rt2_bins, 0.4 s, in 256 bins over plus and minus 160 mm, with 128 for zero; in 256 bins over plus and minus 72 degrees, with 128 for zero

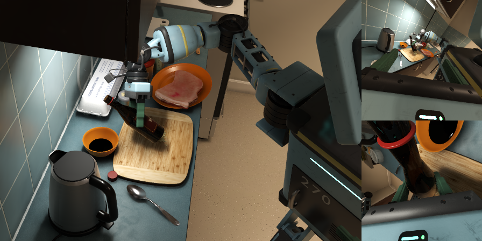R 298 -564 113, 32 51 -80, -19 -79 -58, 57. L 383 86 376, -15 -99 -7, -95 13 27, 110. Camera 848 180 992, -52 -52 -68, -78 62 12

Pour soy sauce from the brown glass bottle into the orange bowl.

0 135 111 142 114 114 108 145 128 128 128 128 128 128 0
